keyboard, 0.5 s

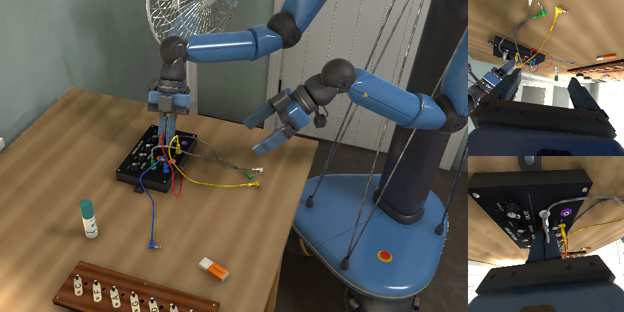R -143 815 1020, -8 83 -55, 99 0 -15, 7. L 71 720 934, -77 62 -17, 18 -5 -98, 94. Camera 867, 2 64 77, 100 -3 0

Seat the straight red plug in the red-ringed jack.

R> a1 r9 s1 k1 x7 L> w1
